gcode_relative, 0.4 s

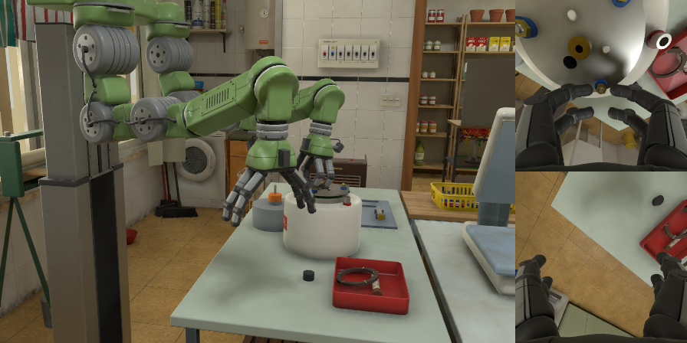R 506 -376 229, 0 1 -100, 75 66 0, 126, tips 19 -85 140, 18 85 140, -18 85 140, -18 -85 140. L 550 0 188, -14 -13 -98, 68 -73 0, 21, tips 19 19 131, 18 -18 131, -18 -18 131, -18 18 130. Base. Camera 646 -1236 503, -19 96 -21, 98 19 1

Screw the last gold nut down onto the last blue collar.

T2 G91 G1 X13.4 Y-3.7 Z-0.4 A0.0 B-0.1 C46.6 S21.1
